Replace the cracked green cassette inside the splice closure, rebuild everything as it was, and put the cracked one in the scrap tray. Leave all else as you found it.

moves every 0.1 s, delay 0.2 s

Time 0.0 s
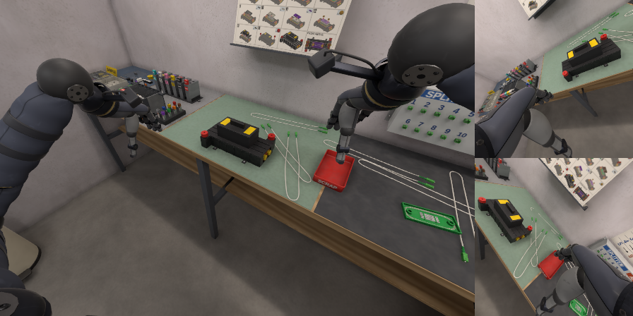C542 R551559333500600500523500597096t515488623i521606624m504606625r487607622l472604602e616533275 L436578359500600500477500403096t515512623i521394624m504394625r488393622l472396602e379576294 E513542

hold
E490499
E464496
E432492
E405489
E395488
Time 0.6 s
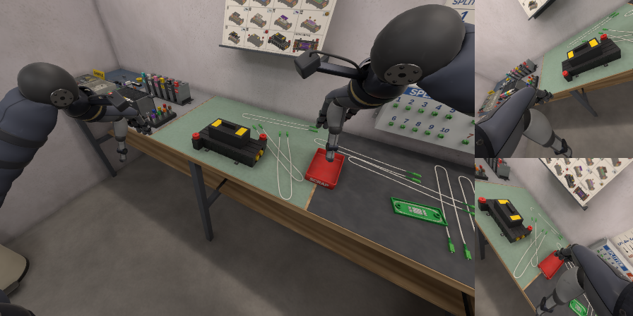C542 R542559337500600500515500599096t515488623i521606624m504606625r487607622l472604602e612533284 L426578354500600500485500401096t515512623i521394624m504394625r488393622l472396602e375576284 E508542

E405489
E434493
hold
hold
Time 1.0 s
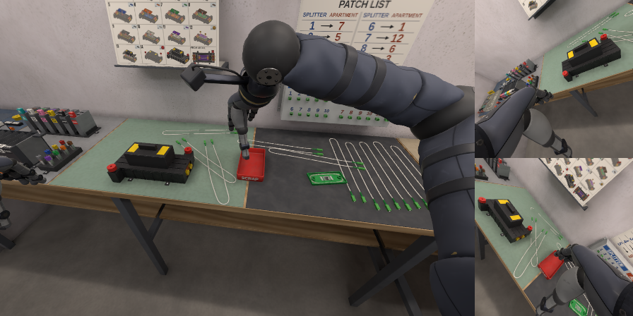C539 R491560345500600500470500595096t515488623i521606624m504606625r487607622l472604602e577534328 L379579309500600500530500405096t515512623i521394624m504394625r488393622l472396602e364577223 E482539

hold
hold
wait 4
Li501500500r500513502l500503502
Li502500500m501500500r500546492l502524507
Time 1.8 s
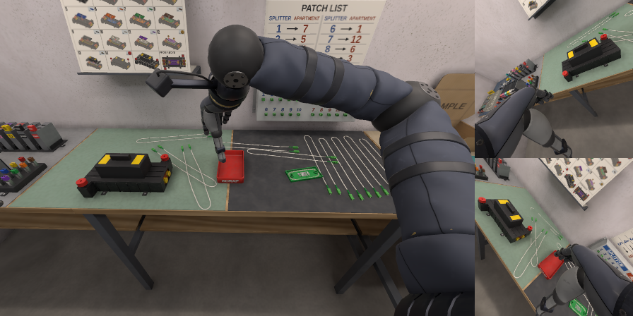C538 R486560345500600500465500594096t515488623i521606624m504606625r487607622l472604602e572534332 L376579303500600500535500406096t515512623i521394624m504394625r488393622l472396602e365577217 E480539

Lm502500500r502561468l506556494
Li502500500r503551450l507561465
Lr502522454l505538452
Lr501505474l501510466
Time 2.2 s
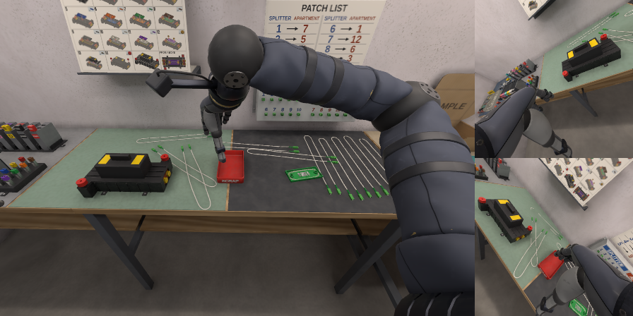C538 R486560345500600500465500594096t515488623i521606624m504606625r487607622l472604602e572534332 L376579303500600500535500406096t515512623i523394624m505394625r488449603l475438606e365577217 E480539

Lr500500491l500499486
Lr500500497l501500496
hold
Ri501500500r500487501l500497502 Ll500500498
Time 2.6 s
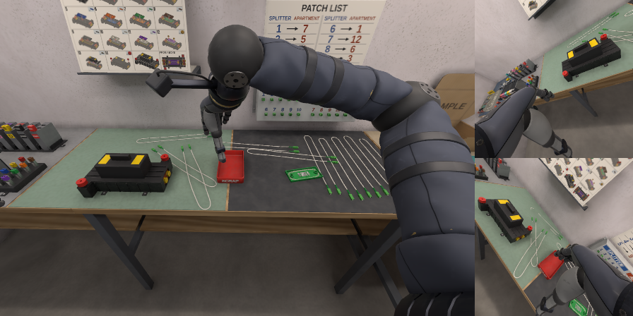C538 R486560345500600500465500594096t515488623i521606624m504606625r487607622l472604602e572534332 L376579303500600500535500406096t515512623i524395624m506394625r490460567l478461561e365577217 E480539

Ri502500500m501500500r500460494l502476507 Ll500500499
Rm502500500r502439468l506444494
Rm502500500r503448451l507439465
Ri501500500r502475452l505461454
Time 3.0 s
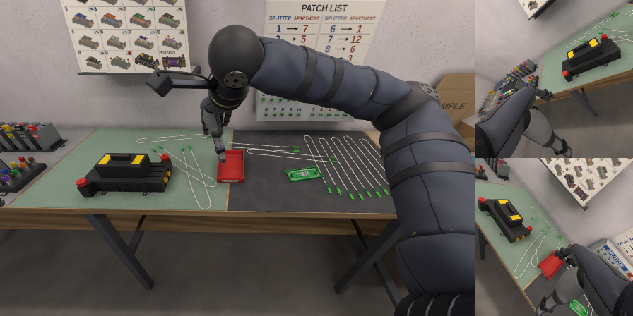C538 R486560345500600500465500594096t515488623i522605624m504606625r487579620l473590608e572534332 L376579303500600500535500406096t515512623i524395624m506394625r490460566l479461560e365577217 E480539

Rr501495473l502489464
Rl500500487
Rl501500497
Rl501500498 B500500502
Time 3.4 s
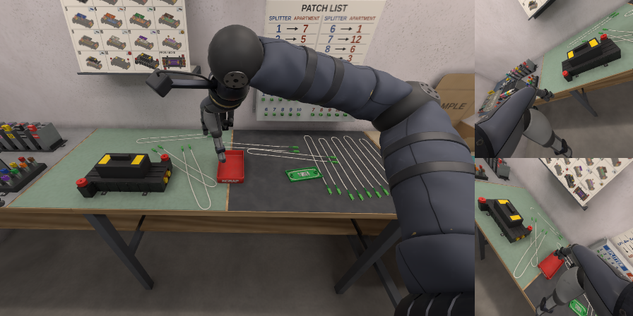C538 R486560345500600500465500594096t515488623i524605624m506606625r490540567l479538562e572534332 L376579303500600500535500406096t515512623i524395624m506394625r490460566l479461560e365577217 E480539

B500500507
B500500513
B500500520
Rl500501499 L499500499 B500500526
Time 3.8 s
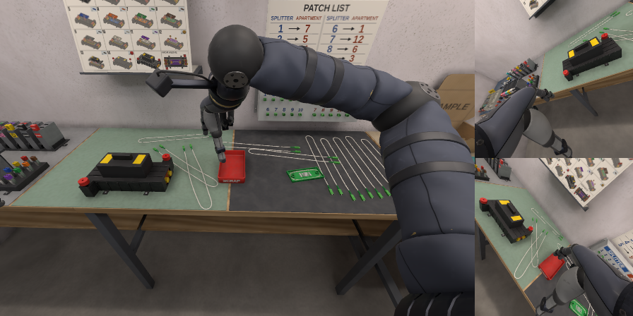C538 R486560345500600500465500594096t515488623i524605624m506606625r490540566l479538561e572534331 L376579303500600500535500406096t515512623i524395624m506394625r490460566l479461560e365577217 E480539

B500500532
R499500499 B500500537
B500500543
L500500499 B500500548
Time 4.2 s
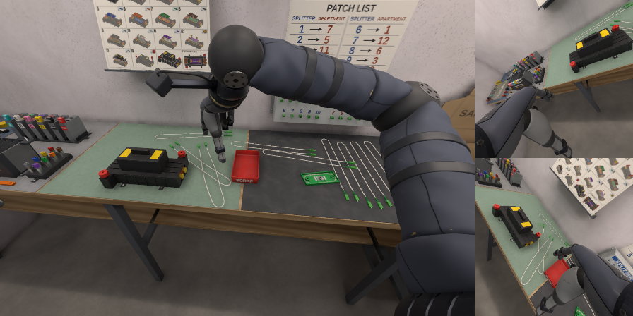C538 R486561345500600500465500594096t515488623i524605624m506606625r490540566l479539560e573535331 L376579302500600500535500406096t515512623i524395624m506394625r490460566l479461560e365577218 E480539

B500500553
B500500558
B500500562
R499499500 B500500566
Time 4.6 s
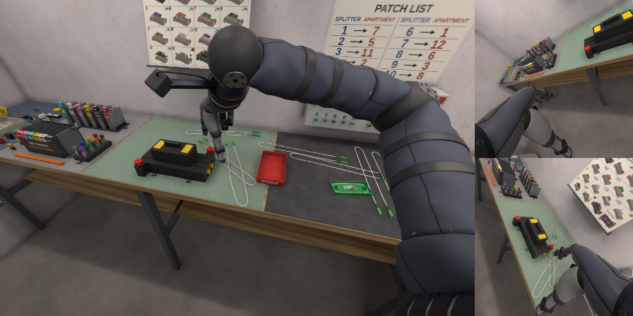C538 R486561344500600500465500594096t515488623i524605624m506606625r490540566l479539560e574534330 L376579302500600500535500406096t515512623i524395624m506394625r490460566l479461560e365577219 E480539

L499500499 B500500570
B500500573
B500500576
B500500579
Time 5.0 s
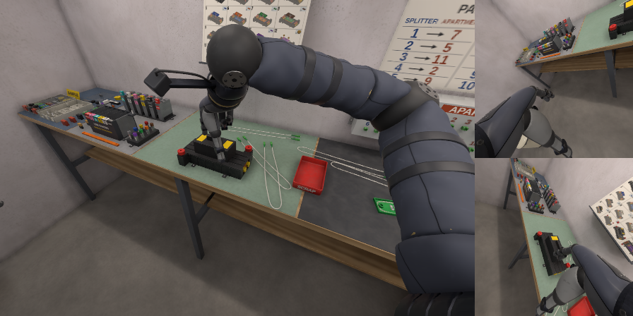C538 R485560345500600500465500594096t515488623i524605624m506606625r490540566l479539560e575534330 L375579302500600500535500406096t515512623i524395624m506394625r490460566l479461560e365577220 E480539

B500500581
B500500582
B500500583
R500500499 B500500584
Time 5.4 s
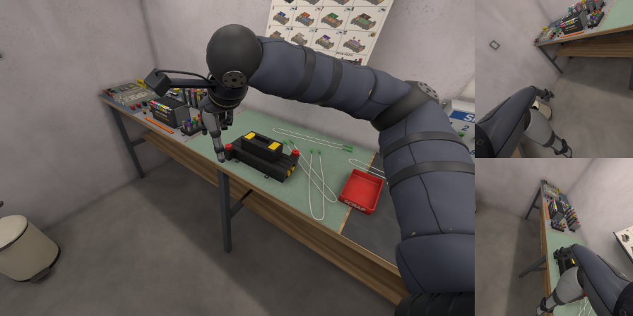C538 R485560345500600500465500594096t515488623i524605624m506606625r490540566l479539560e575534330 L375579302500600500535500406096t515512623i524395624m506394625r490460566l479461560e365577220 E480539

B500500585
B500500585
B500500584
B500500582
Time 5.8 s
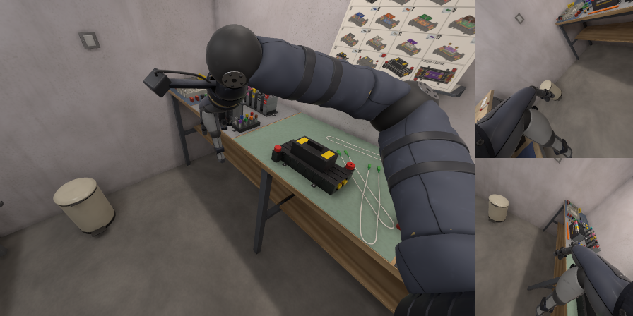C538 R485560344500600500465500594096t515488623i524605624m506606625r490540566l479539560e575534329 L375579302500600500535500406096t515512623i524395624m506394625r490460566l479461560e365577220 E480539

B500500580
B500500579
B500500577
B500500573
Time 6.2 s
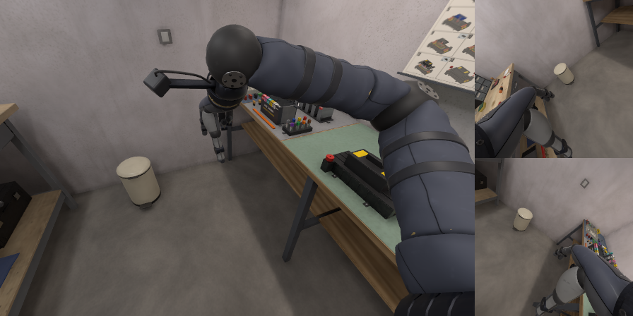C538 R485560344500600500465500594096t515488623i524605624m506606625r490540566l479539560e575534330 L375579302500600500535500406096t515512623i524395624m506394625r490460566l479461560e365577220 E480539

B500500569
R501500500 B500500566
B500500562
B500500557
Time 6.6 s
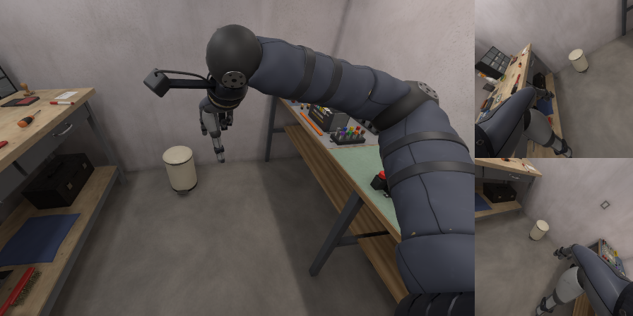C538 R485560344500600500465500594096t515488623i524605624m506606625r490540566l479539560e574534330 L375579302500600500535500406096t515512623i524395624m506394625r490460566l479461560e365577219 E480539

L501500500 B500500553
R501500500 B500500548
B500500542
L501499501 B500500536
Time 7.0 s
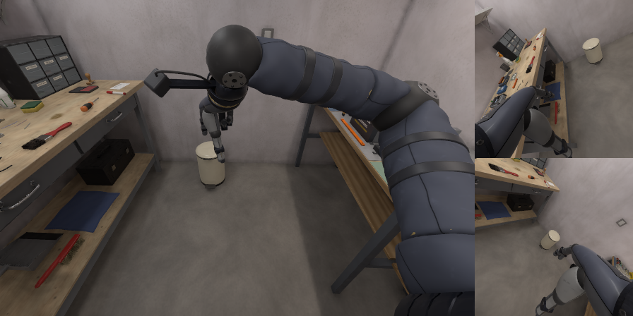C538 R485560344500600500465500594096t515488623i524605624m506606625r490540566l479539560e574534331 L376580302500600500535500406096t515512623i524395624m506394625r490460566l479461560e365577219 E480539

B500500531
B500500526
R501500500 B500500519
B500500513
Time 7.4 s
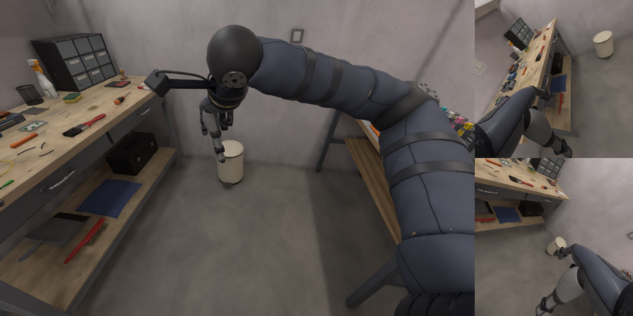C538 R485561345500600500465500594096t515488623i524605624m506606625r490540566l479539560e572534332 L376579302500600500535500406096t515512623i524395624m506394625r490460566l479461560e365577216 E480539

R502500500 L501500501 B500500507
B501500501
B502500494
R500500501 B505500488
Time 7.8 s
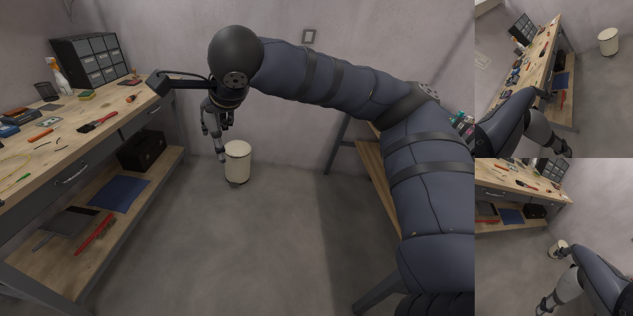C538 R486561345500600500465500594096t515488623i524605624m506606625r490540566l479539560e572535332 L376579303500600500535500406096t515512623i524395624m506394625r490460566l479461560e365577217 E480539

B508500482
B510500476
R501500501 B513500470
L501500501 B515500465
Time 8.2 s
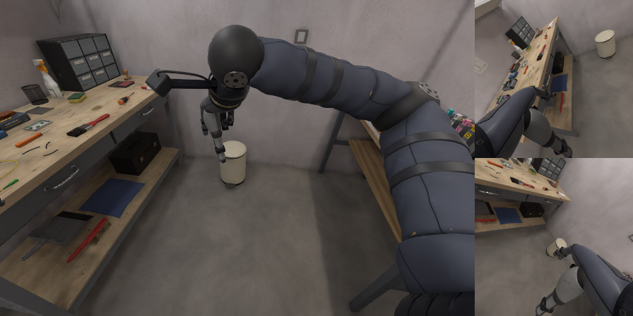C538 R486560345500600500465500594096t515488623i524605624m506606625r490540566l479539560e571535332 L376579303500600500535500406096t515512623i524395624m506394625r490460566l479461560e365577215 E480539

R501500501 B518499460
B520499455
B522499451
B524499447
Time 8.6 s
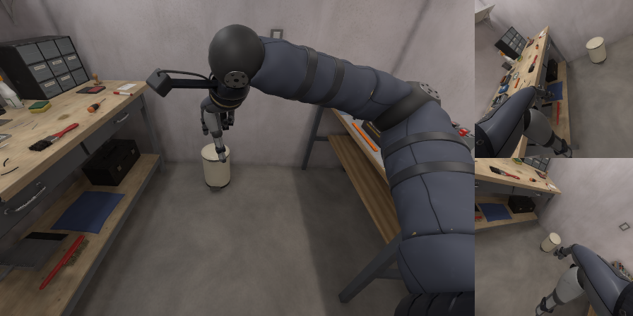C538 R486560345500600500465500594096t515488623i524605624m506606625r490540566l479539560e570535332 L376579303500600500535500406096t515512623i524395624m506394625r490460566l479461560e365577214 E480539

R501500500 L501499500 B527499441
L501499501 B528498437
B530498433
B531498431
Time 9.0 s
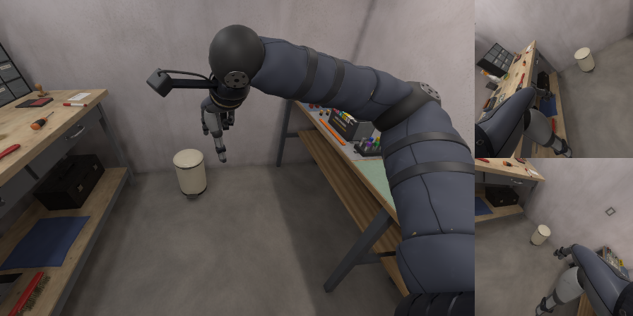C538 R486560345500600500465500594096t515488623i524605624m506606625r490540566l479539560e570535332 L376579303500600500535500406096t515512623i524395624m506394625r490460566l479461560e366577212 E480539

B533498428
B534497424
R501500500 B535497421
L502500501 B536497421
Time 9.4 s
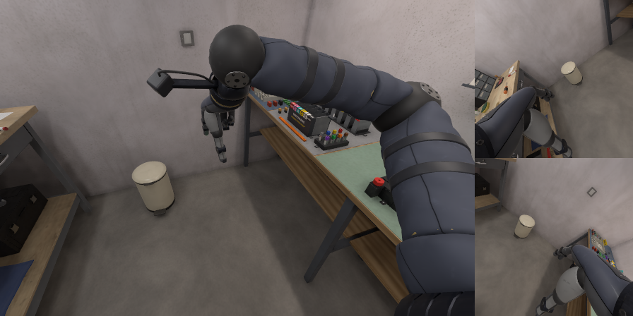C538 R486560345500600500465500594096t515488623i524605624m506606625r490540566l479539560e573535332 L376579303500600500535500406096t515512623i524395624m506394625r490460566l479461560e365577218 E480539

B537497420
B537497418
B537497417
B538497417
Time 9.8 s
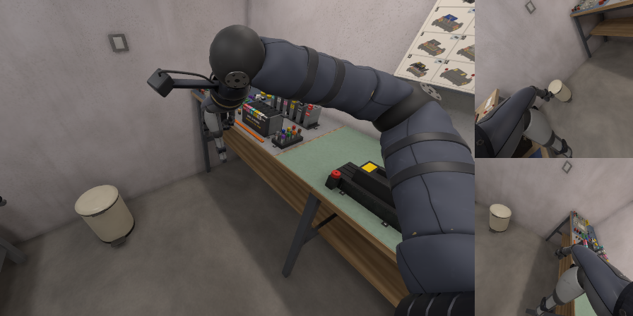C538 R486561345500600500465500594096t515488623i524605624m506606625r490540566l479539560e570535332 L376579303500600500535500406096t515512623i524395624m506394625r490460566l479461560e366577211 E480539

B538497416
B538496416
B537496417
B536497421
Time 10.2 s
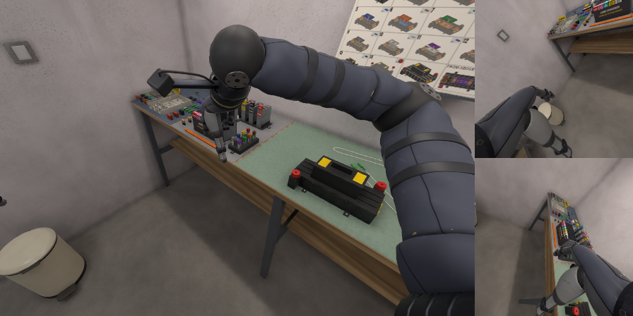C538 R486561345500600500465500594096t515488623i524605624m506606625r490540566l479539560e570535332 L376580303500600500535500406096t515512623i524395624m506394625r490460566l479461560e366577211 E480539

B535497424
B535497423
B534497424
B533497428
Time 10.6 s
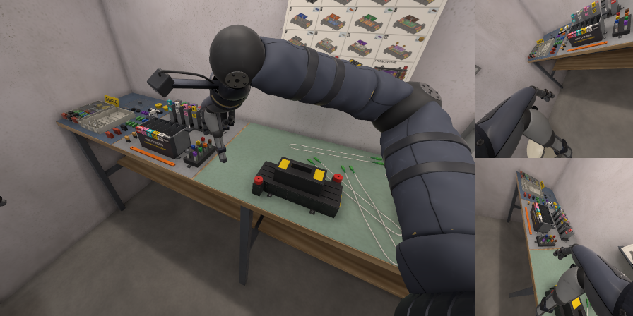C538 R486561345500600500465500594096t515488623i524605624m506606625r490540566l479539560e570535332 L376579303500600500535500406096t515512623i524395624m506394625r490460566l479461560e366577211 E480539

B531497432
B529497436
B528497440
L500499499 B526498444
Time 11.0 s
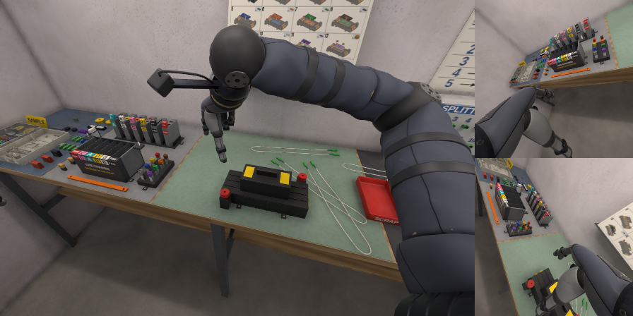C539 R486561345500600500465500594096t515488623i524605624m506606625r490540566l479539560e570535331 L376580303500600500535500406096t515512623i524395624m506394625r490460566l479461560e366577212 E480539

B524498449
L500500499 B521498453
R500499499 B519498458
L500499498 B517498464
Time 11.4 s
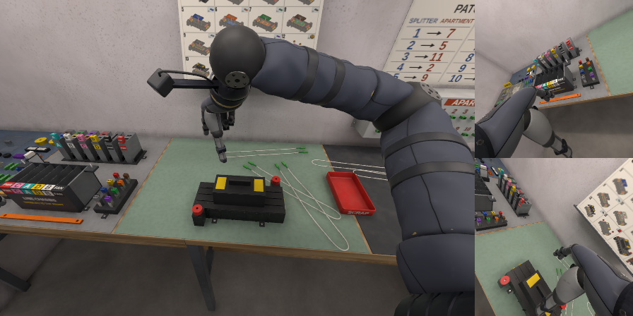C539 R486561345500600500465500594096t515488623i524605624m506606625r490540566l479539560e571535332 L376579303500600500535500406096t515512623i524395624m506394625r490460566l479461560e365577213 E480539

B515498469
B513499474
B510499479
B507499484
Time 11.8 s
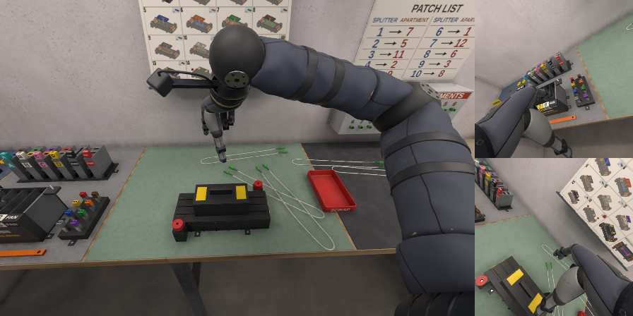C539 R486560345500600500465500594096t515488623i524605624m506606625r490540566l479539560e571535331 L376579303500600500535500406096t515512623i524395624m506394625r490460566l479461560e365577215 E480539

R499499498 L500499498 B504499488
B502499493
hold
hold
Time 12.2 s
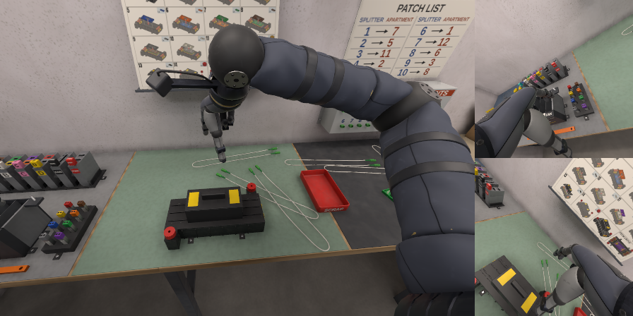C538 R486560345500600500465500594096t515488623i524605624m506606625r490540566l479539560e572535332 L376579303500600500535500406096t515512623i524395624m506394625r490460566l479461560e365577216 E480539

R505505502500504500500t500502501i500497501m500498500 L512501502500509500500t500498501i500503501m500502500 B500500500
R510512505500508500500t500510501i500487501m500490500 L525503505500519500500t500490501i500513501m500510500
R515518508500512500500t500511501i500485501m500488500 L538506508500528500500t500489501i500515501m500512500
R519523510500516500500t500513501i500488500m500488500 L547507510500534500500t500487501i500512500m500512500
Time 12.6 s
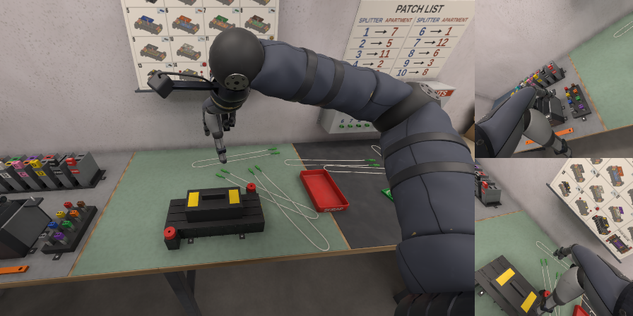C538 R488563346500600500471500596096t515491624i524601626m506603625r490540566l479539560e573536332 L381580304500600500521500402096t515509624i524399626m506397625r490460566l479461560e365578218 E480539

R521526511500518500500t500512500i500490500m500488500 L550507510500538500500t500488500i500510500m500512500
R523528512500519500500t500512500i500489500m500488500 L551507510500539500500t500488500i500511500m500512500
R524529512500520500500t500512500i500489500m500488500 L551507510500538499500t500488500i500511500m500512500
R524530512500520500500t500511500i500491500m500488500e509505497 L551507510500538499500t500489500i500505500m500512500
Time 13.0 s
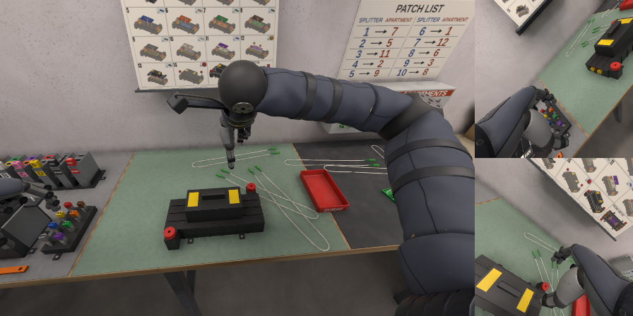C538 R495572350500600500493500600068t515505625i524586626m506589625r490540566l479539560e576539331 L399583307499600500473500404068t515495625i524414626m506411625r490460566l479461560e367582225 E480539

R522530511500519499500t500512499i500496499m500495499r500500499l500500499e508499497 L550507510500538500500t500488499i499504499m500505499r500499499l500500499
R520529510500518500500t500500499i500497500m500498500l500500499e506504498 L550507509500539500500t499500500i500503500m500502500r500499500
R515529508500514500500t500501500i500497500m500498500l500500499 L550507510500539499500t500499500i500502500m500502500
R511528506500509500500t501516497i499489499m500489498r500500498l500500499 L551507510500538499500t501483497i500510499m500511498r500500498l501500499e524500544
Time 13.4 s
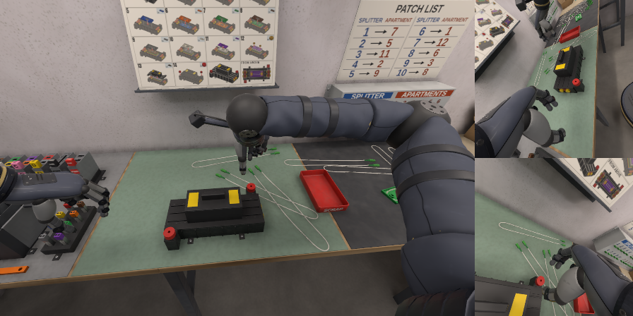C538 R506587355500600500526500597043t515519624i524576625m506578625r490540566l479539559e581543330 L425586312499600500420499440044t515481624i523423625m506422625r490460566l478461559e375588247 E480539

R507527504500506499500t500502501i501500500m500498500r500500501l500500501 L551507510500538500500t500498500i500501500m500502500r500501500l501500500e524494542
R504525502i500503500r500500501 L549509509500537500500e524490539
R502520500500501500500 L541518508500531499500r500500501l500500501e521494529
R501514499t500496500 L531528506500524499500e519504518
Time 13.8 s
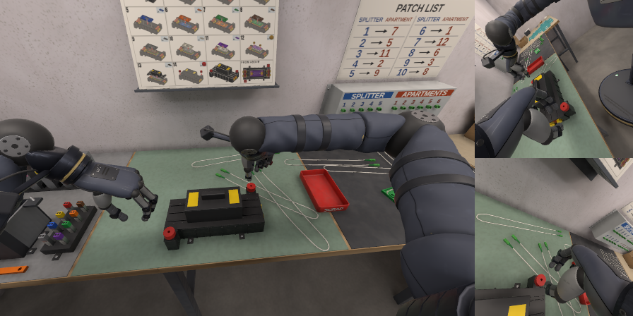C538 R510598357500600500536500593032t515525624i524571625m506572624r490540565l478539559e582547330 L444589316499600500401499488032t515475624i523428625m506428624r490460565l479461559e384587261 E480539

R500507499 L517530503501514500500
L506526500501505500500
L501515499
R499499500 L500505500
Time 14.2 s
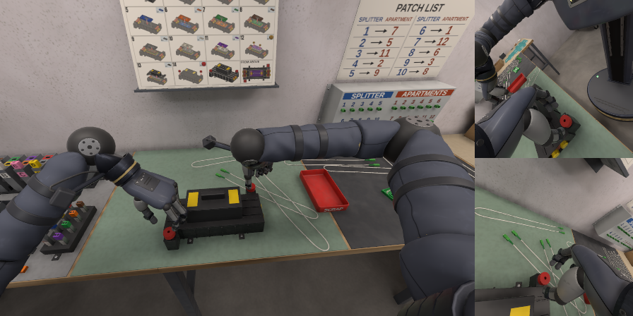C539 R510603357500600500536500593042t515519624i523575625m506575625r490540566l478539560e582550330 L456600318499600500402499518041t515481624i524425625m506425625r490460566l479461560e392587270 E480539

hold
L500500500
hold
hold
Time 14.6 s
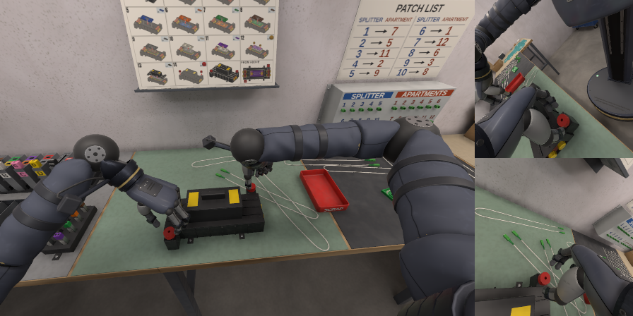C538 R510603357500600500536500593042t515518624i523575625m506575625r490540566l478539560e582550330 L456603318500600500402500518042t515481624i524425625m506425625r490460566l479461560e392589269 E480539

hold
R500507500 L499506500
R500514499501501500500 L499513500
R499517499 L500515500
R499517500500500500500 L500512500
R500516500 L500507499
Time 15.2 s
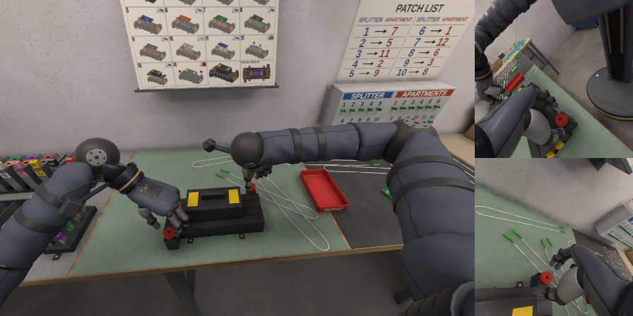C538 R510606357500600500537500593042t515518624i523575625m506575625r490540566l478539560e581552331 L456606318500600500402500518042t515481624i524425625m506425625r490460566l479461560e392591268 E480539

R501514500
R501509499 L500500500
hold
R501509501
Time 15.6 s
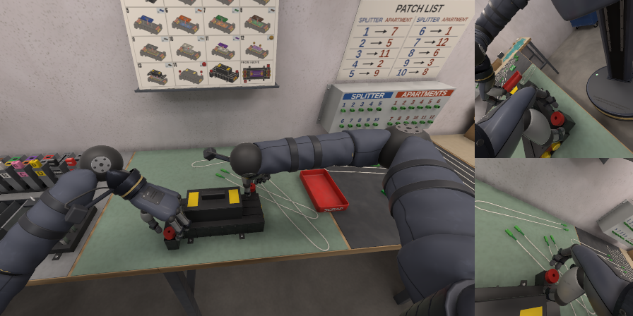C538 R510611357499600501537500593042t514518624i523575625m506575625r490540566l478539560e581555331 L456609318500600500402500518042t515481624i524425625m506425625r490460566l479461560e392593267 E480539

hold
Rt501499501
hold
hold
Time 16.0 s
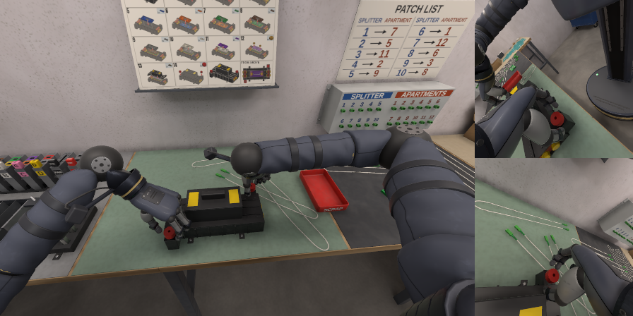C538 R510611358499600500537501593041t515519624i523575625m506575625r490540566l478539560e581555331 L456609318500600500402500518042t515481624i524425625m506425625r490460566l479461560e392593267 E480539

Rt501499501
hold
L500500503
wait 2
Rt501498501
hold
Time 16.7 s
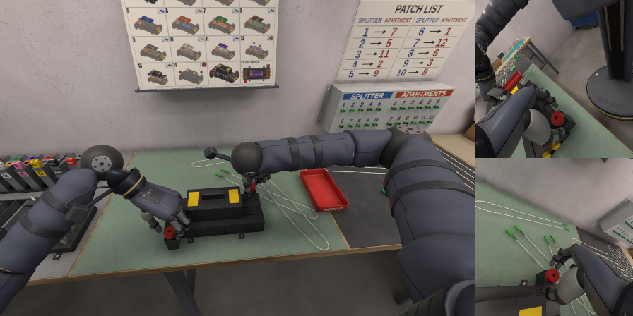C538 R510611358499600500537501593041t515519624i523575625m506575625r490540566l478539560e582555331 L456609318500600500402500518042t515481624i524425625m506425625r490460566l479461560e392592268 E480539

R501508500t501503501i500496500m500496500 Lt500495500i500504500m500504500
R501502499500498499500t501511500i500488500m500488500 L499502502500498500500t500487500i500512500m500512500
R500496499t500512500 L498503502i500512500
R500495500t499504499i500497500m500498500 L499502501t500498500i500501500m500501500
R499497499502501499500t500508498i500497499m500497499r500500499l501500499e497495502 L500501500500501500500t501492498i499504499m500503499r500500498l500500498
R500499499501500499500t501509498i500496499m500497499r500500497l501500497 L500501499500500500500t502482494i499509497m500507497r500500497l501500497
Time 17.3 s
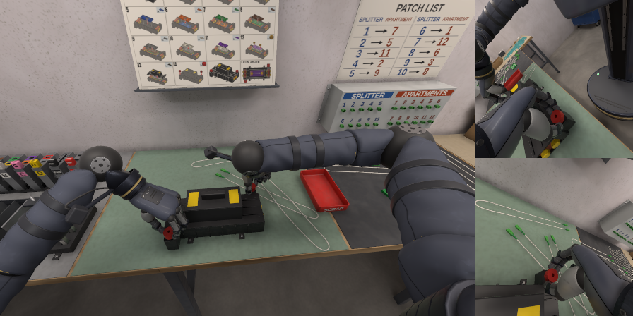C539 R510610357499600499535501594023t515527625i524565626m506565625r490540566l478539560e582555330 L455610318500600500401500516022t515471625i524434626m506435625r490460566l479461560e392593266 E480539

R500500500500498500500t501510498i500495499m500495499 L500500499500498500500t503472489i498516495m500514494
R500499500500500500500t501509498i499494499m500495499r500500497 L500500500500500500500t503474490m500511495r500500497l501499497
R500499500500499500500t501511497i499493498m500494498r500501498l500501498 L501500500500499500500i498515495r500500497
R500500500500480500500t501513497r500501498 L500500499500480500500t503478492i498513496m499509497l500500498
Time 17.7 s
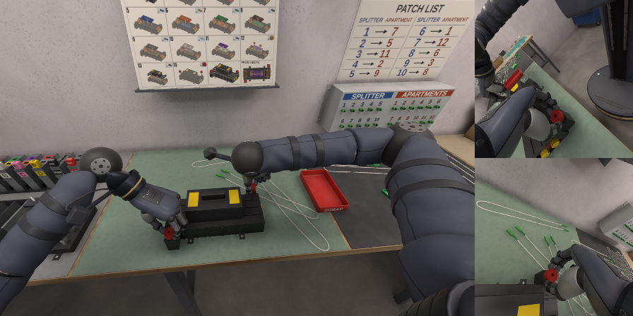C538 R510610357500600500534500594021t515529624i524565625m506565625r490540563l479539557e582554330 L455610318500600500401500515018t514468623i524434625m506436624r490460563l479461557e392593266 E480539

R501500500500458500500t501514496i499492498m500494498r500501498l500501498 L500500499500458500500t503481494i498511497m499507498r500500497l500500498
R501500499500448500500t502516495m500494497r500501498e545497474 L501500499500448500500t503483494l500500498e490506482
R501500500500447501500t501517495i499492498m500493497r500501498l500500498 L501500499500448500500r500499497l500499498
R501500500500452501500i498490497m500492497e532496476 L501500499501452499500t504479493i499511497m500507497l500499498
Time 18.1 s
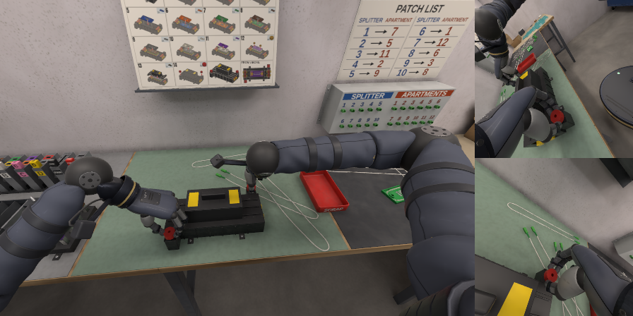C538 R510610357501600500494500600019t516530624i524565625m506564625r490541561l479540555e590553327 L455610318499600500403499475018t514469624i523434625m506436624r490460560l479460554e388595261 E480539

R501500500500456501500t501518494m500491497r500500499 L501500501501456499500t506476492i499512497m500509496r500499498
R501500500500459500500 L501500500500459500500t506473490i498513496m500510496r500499498l500499499e509510500
R501500500500462500500t501520493i498489496m500490496r500500499l500501499 L501500500499461500500i498513496l500499499
R501500501500463501500 L502500501499462500500t506476491i498513496r500499499
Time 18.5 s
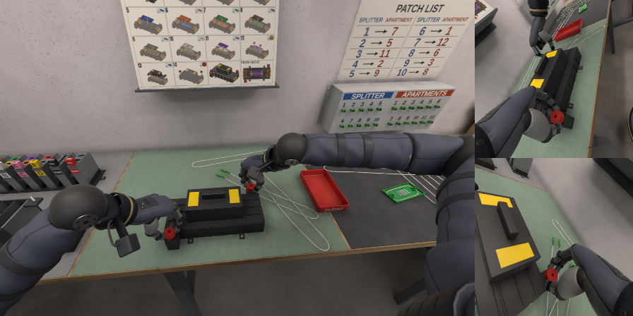C538 R510610357501600500430500572019t516531624i524565625m506564625r490542559l478540554e604552317 L455610318500600501442501418018t513469624i524435625m506437624r490459557l478459552e385598254 E480539

R501500501500463501500t501522492i498488496m500489495r499501498 L502500501500462501500t506477491i498512496m500508496r499498499
R500500501500462500500 L502500501500462501500t506478492i498511497m500507497
R500500501500461500500t501524491i498486496m500488495l500500499e486515511 L502500501500462500500t506480493i498510497m500506497e522499524
R500500501500464500500e485520512 L502500501500466500500e509480528
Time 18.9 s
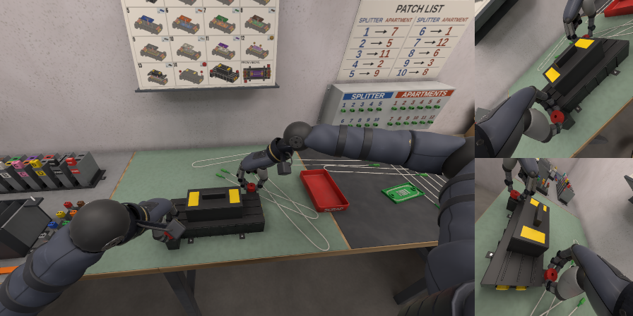C538 R510610357500600500403500524019t516531624i524565625m506564625r490542558l478541553e605552316 L456610318500600500496500400018t513469624i524436625m506437624r490457556l478458551e393602258 E480539

R500500500500469500500t501526490m500487495r500501499 L503500501499470501500e492450535
R500500500500472500500 L503500501499473501500t507479493e488429538
R500500500500474500500t501523491i498488496m499489495l500501499 L501500502499473501500t507480494i499509497e495428534
R501500500500480500500t500511497i499495498m499495498 L500500502499480500500t503491498i500504499m500503499e502450522
